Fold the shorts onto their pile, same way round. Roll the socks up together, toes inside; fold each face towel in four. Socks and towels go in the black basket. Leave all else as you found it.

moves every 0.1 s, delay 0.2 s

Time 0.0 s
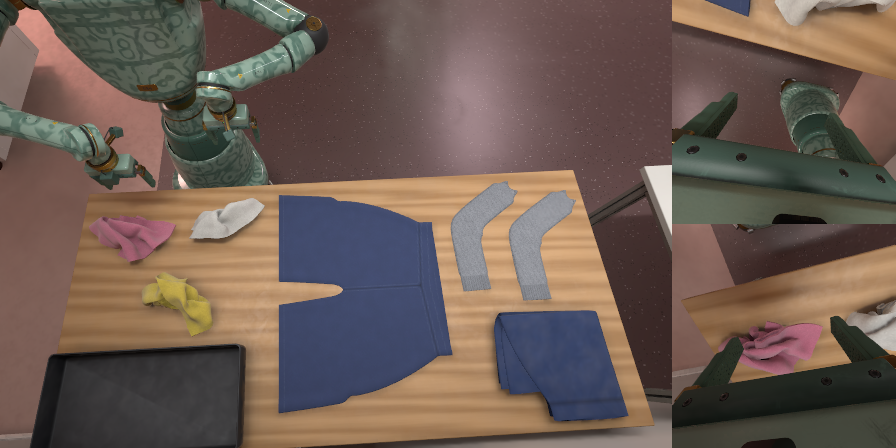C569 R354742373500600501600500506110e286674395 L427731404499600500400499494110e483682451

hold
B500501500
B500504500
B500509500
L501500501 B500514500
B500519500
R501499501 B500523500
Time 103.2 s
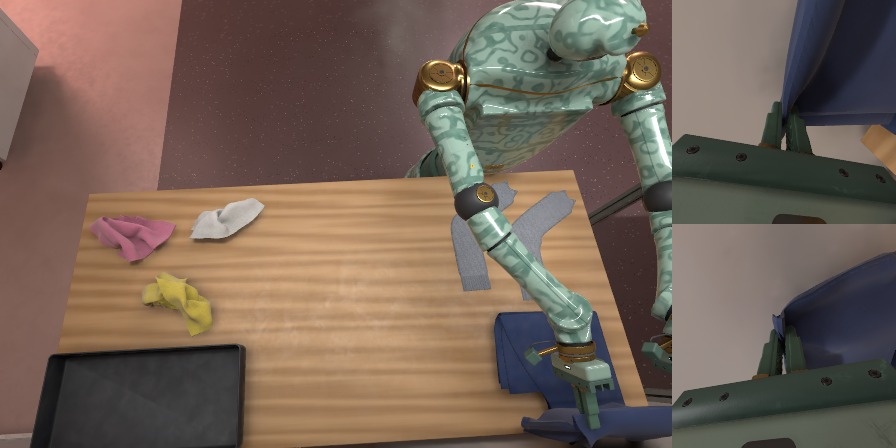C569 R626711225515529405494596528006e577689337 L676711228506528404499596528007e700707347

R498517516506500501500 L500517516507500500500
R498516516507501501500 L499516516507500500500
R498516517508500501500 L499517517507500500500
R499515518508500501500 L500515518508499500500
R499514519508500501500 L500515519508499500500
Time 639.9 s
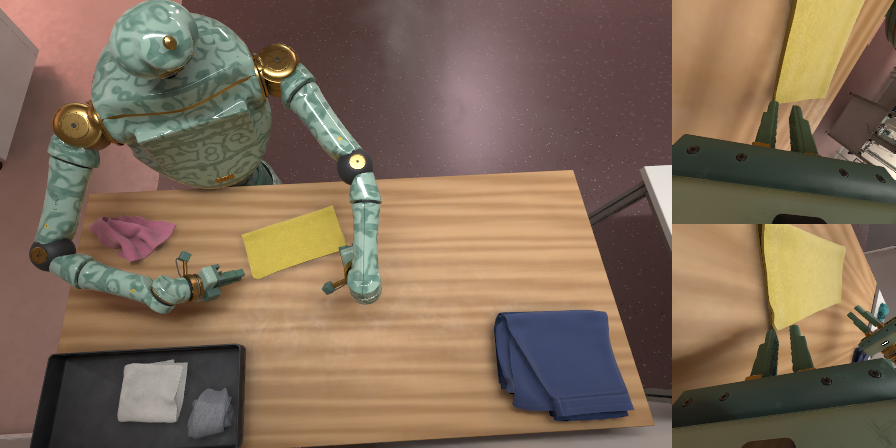C569 R433763313566564539555423532016e328719316 L505763330480577561476436573016e511705367

hold
R500498501501504502500 L500497502498500500500
R501495502503508503503 L500495503496500500503
R502492503505511505500 L501494504494499499500e517494512
R503491504506513506500 L502494504493499499500e518493515
R504490503506515507500 L503493504492499499500
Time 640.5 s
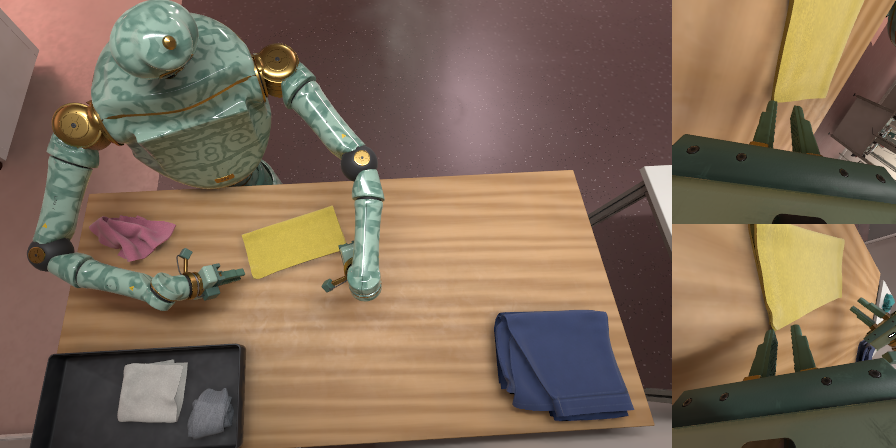C569 R433762314567565536560424525019e327719316 L505762331480579558476439575019e514704370

R504490503507515507500 L502493504492499499500
R503491504507515507500e500491496 L502493504492499499500
R503492504507515507504e501491496 L502493504492499499503
R504492504506515506500 L503493504492499499500
R504492505506515506500 L503493503492499499500
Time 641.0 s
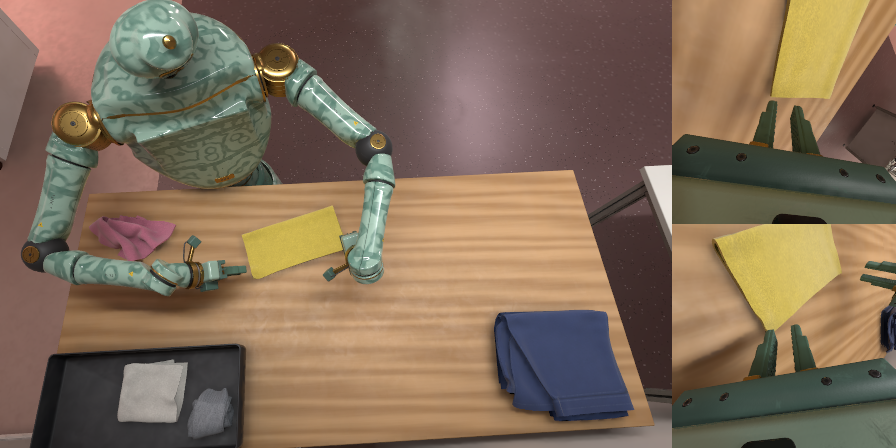C569 R435758315566570527572431501019e327715314 L506759332481586547473450582019e523702379

R504493505507515507500 L502494503493499499500
R504494504507515507503 L502494503493499499500
R504494504507515507500 L503494503492499499500
R503494505507515507500 L503493504492499499503
R504494506507514507500 L502493504492499499500
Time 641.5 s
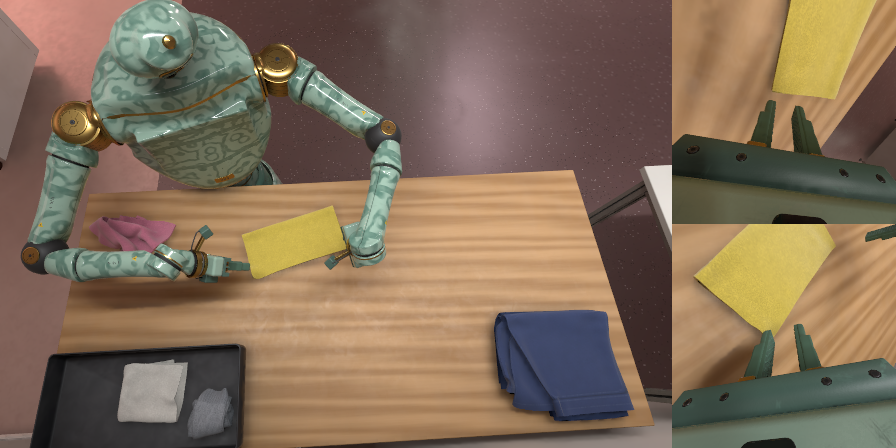C569 R437754317563576516577444469026e329712313 L508756334483593532470464589022e529702388

R504495505506515507503 L502493503492499499500
R504496505506515507500 L502494502492499499500
R504496506507515507500 L503494502492500499500
R504496506507515507500 L503494503492500499500
R504497505506514507504 L502494503493499499504
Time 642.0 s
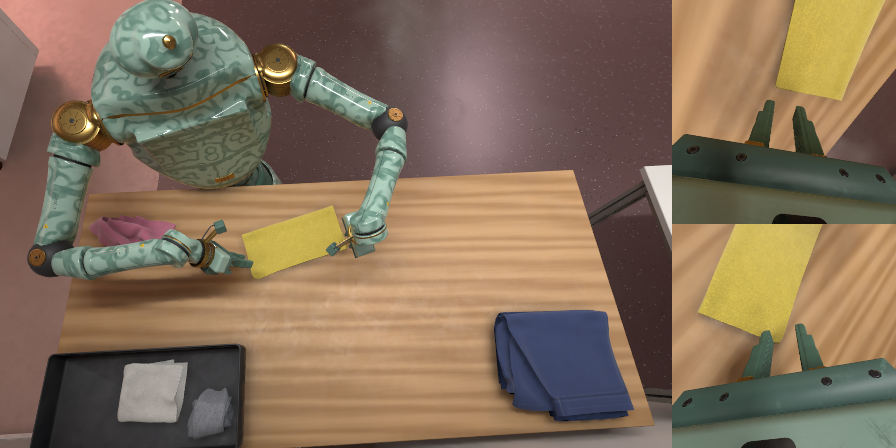C569 R439752320556582510572458445029e335710310 L509753335484597518468478592025e534702396

R505498506506514507500 L502494502493499499500
R505498506507515507500 L503494502492499499500
R504498506507515507500 L503495502492499499500
R504498506506515506500 L502495502492499499500
R505499506505515505500 L501494502492499501500
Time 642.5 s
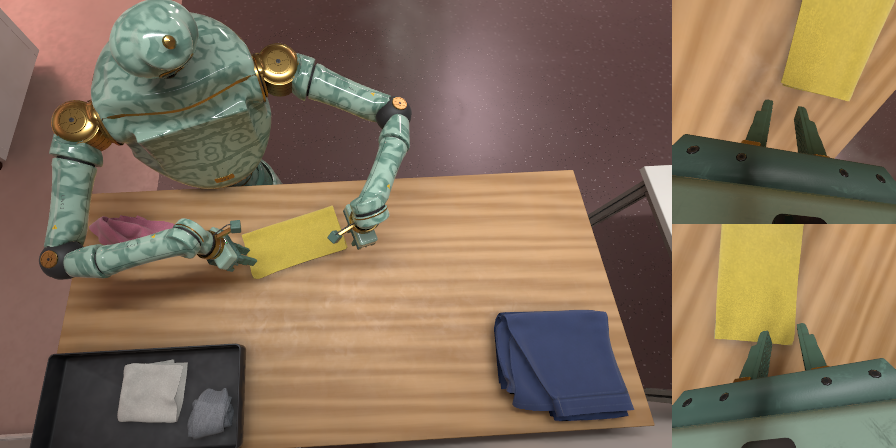C569 R441751323546589507556477420033e344709309 L510749336486599502467493594029e537702404

R505500506504515504503 L501495502493498502503
R503500504503510502500 L501497501496499502500
hold
R500499500500500500500
hold
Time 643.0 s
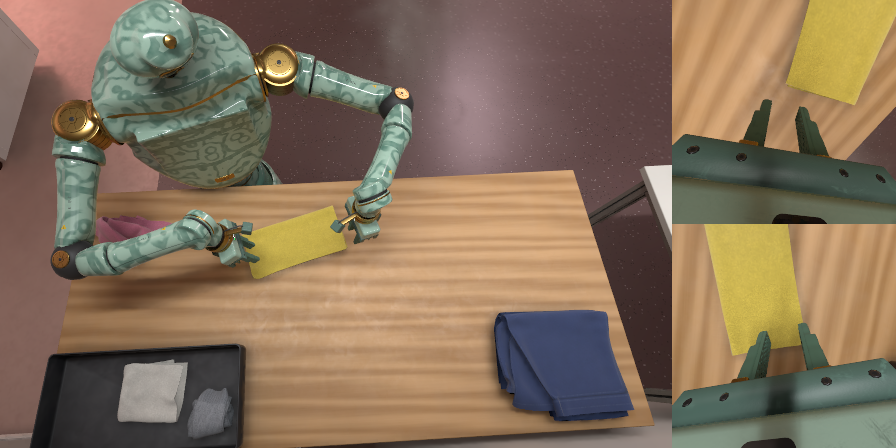C569 R443750326541591504538487408036e350708308 L511747337485598491465503594032e539702412

hold
L500499501
R499500500
hold
hold
R503500503501507500500 L500497501497499504500
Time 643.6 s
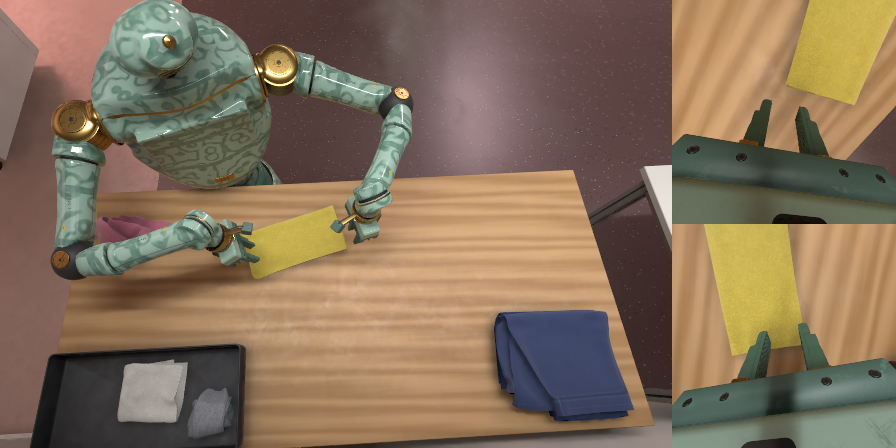C569 R443750325540591504538487408036e351708308 L511747337485598491465503594032e539702412

R505500505502515501503 L500495501494497507500
R507500507502518501500 L501494502492497508500
R507500506502518501500 L501494502492497509503
R506500506502517501500 L500494502493498509500
R506501506502517500500 L500494501493498509500
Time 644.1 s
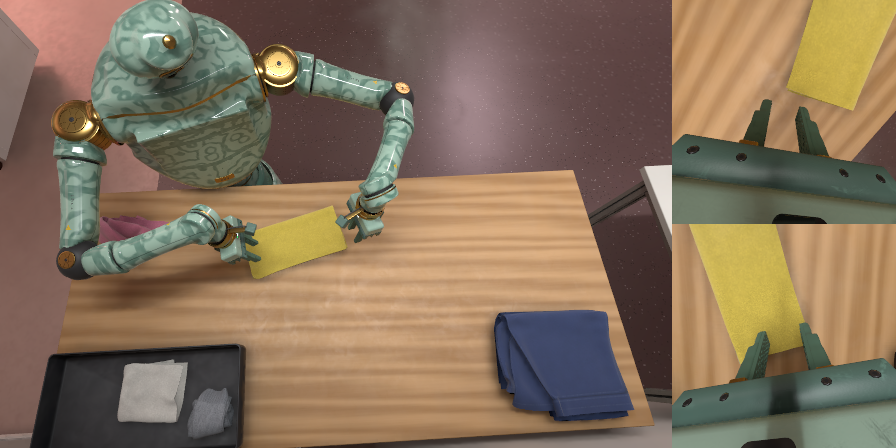C569 R445751327540592499521489403039e354709309 L511746337477596484462507592032e540702417

R507501506502517500500 L501494501493497509500
R508501507502518501503e517497501 L501494502493497509500
R508501507502518501500e519491500 L501494502493497509500
R507502507502518501500e518488499 L501494501493498509503
R507502507502517501500e518488500 L500494501493498509500
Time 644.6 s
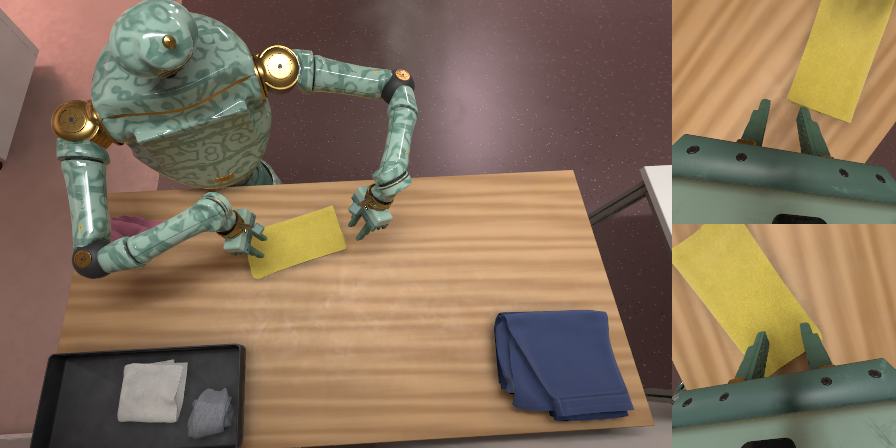C569 R449751330536593490489493401042e362710310 L512743338463588470456511589035e540701427

R507502507502517501500e519488502 L501494501493497508500
R508502508502517500500e519488503 L501494501493497508500
R508503508502518500503e519489503 L501494501493497509500
R508504507503518501500e520489504 L501494501493497509500
R508504508503517501500e520490505 L501494501492498509503
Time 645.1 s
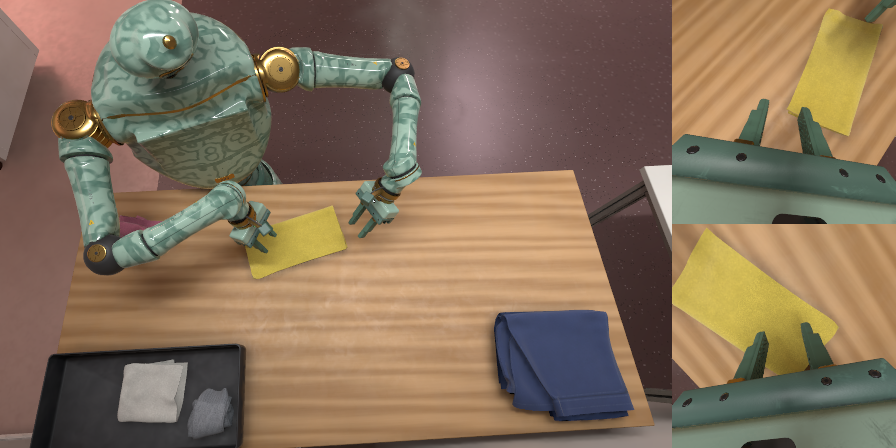C569 R453753334530594482458496409042e372703310 L512740338451576458450515585038e540699434

R508503508502517501500e520490506 L500493501492498509500
R508504508502518501500e521491507 L501494501493497509500
R508505509502518501500e521491508 L501494501493497509500
R508505509502517501503e520492509 L501494501493498509503
R509505509502517500500e519493510 L501494501493498509500
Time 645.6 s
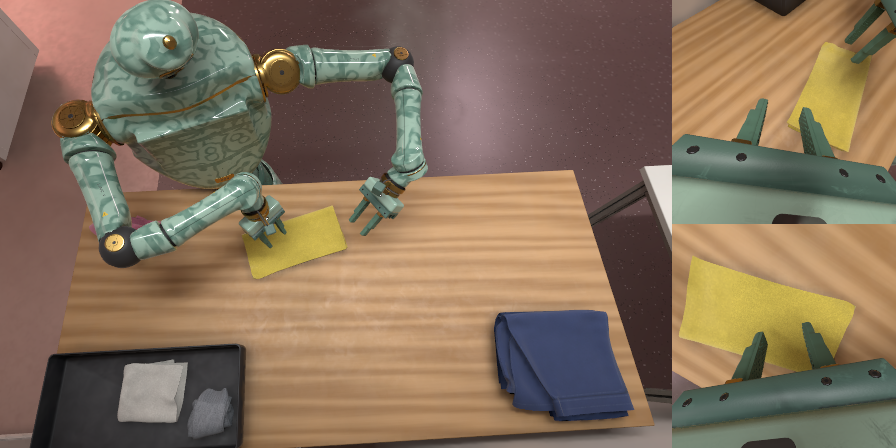C569 R458755338522595477430499428045e383698313 L513737339442561446443517580041e540696441

R509506509502516500500e518495510 L502495501493497508500
R507505507502513500500e515498509 L502496501494498507500
R505503505502510501500 L500496500496499505500
R504503504501509500500 L498496499497500504500e499507501
R504503505501508500503 L499497500497499504500e497517504
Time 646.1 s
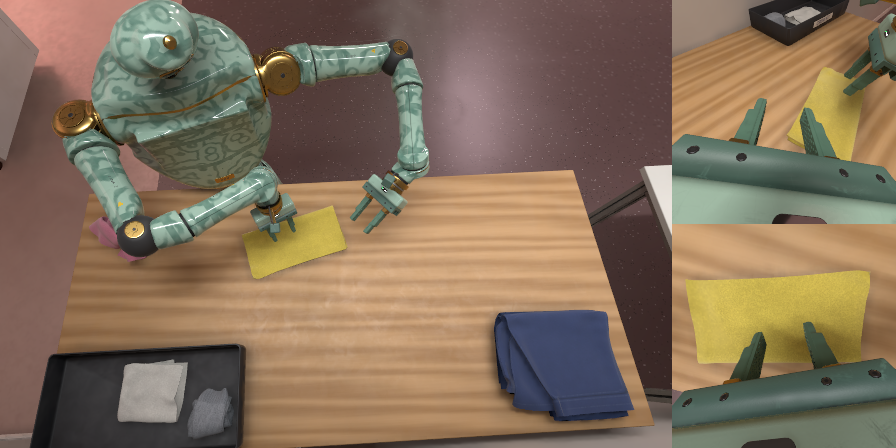C569 R462758342514596475412500452048e393695318 L514735339437544437437517575044e539694444

R504503505501508500500 L501498501497498504500e496518506
R504503505501508500500 L502498502497498504500
R502502503500505500500
L500499500499500501500
hold
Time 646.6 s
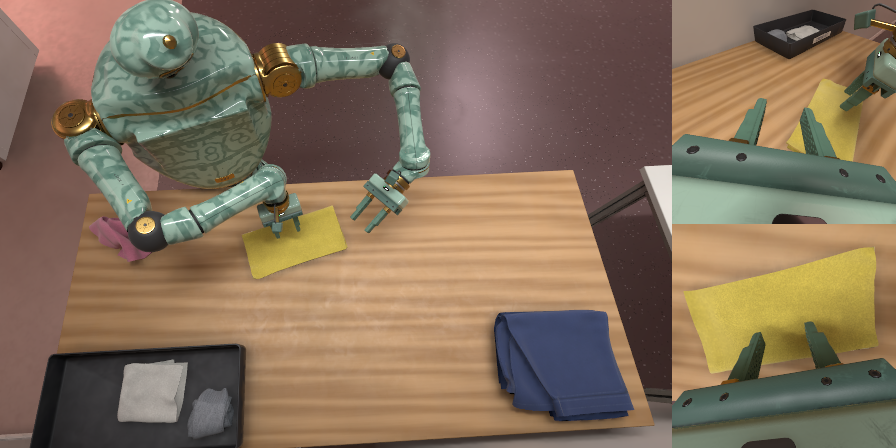C569 R465760344509597476406500467051e397697322 L514733339435536433433516573044e538700447

hold
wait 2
R500503499
R501506498
R502510498
R502512498
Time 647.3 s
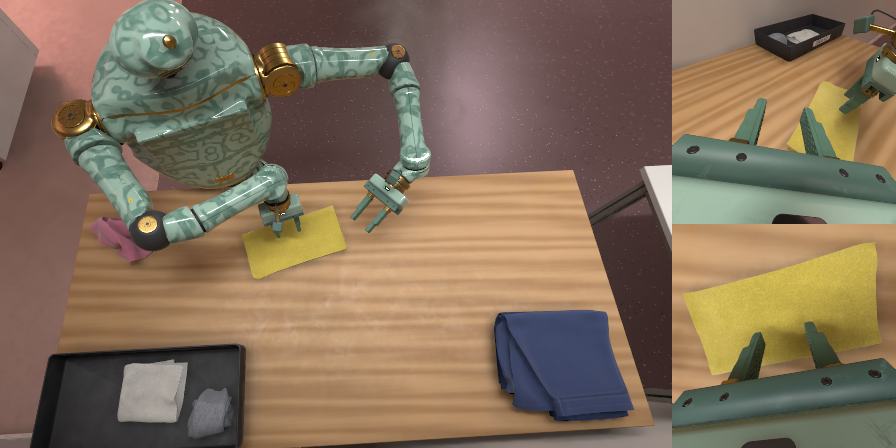C569 R465761344509597475405500468051e398698322 L514733339435535432433516573044e538700447

R501513498
R501513498
R501513498500500500500
R501514498
R500513498
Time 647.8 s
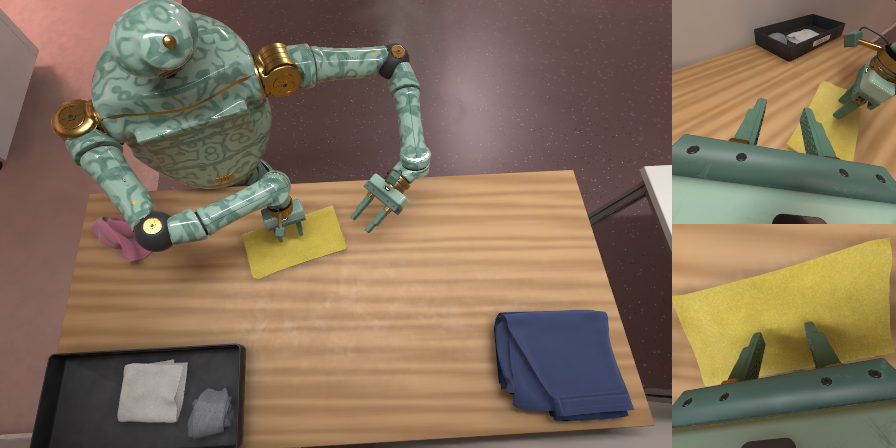C569 R466767343508597475405500468051e398702323 L514733339435535432433516573044e538700447

R500512498
R500510498
R500507499
R500503500500500500497
R499501500500500500496
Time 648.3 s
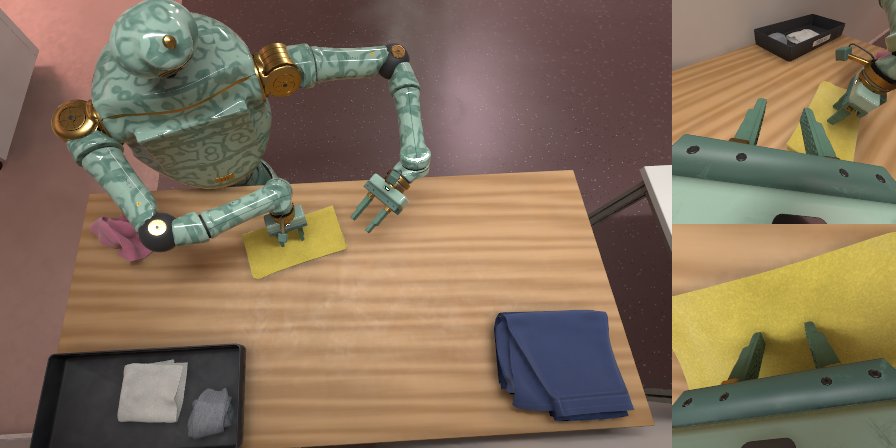C569 R466774342508597475405500468051e398706324 L514733339435535432433516573044e538700447

hold
R500501500500500500503
hold
hold
hold
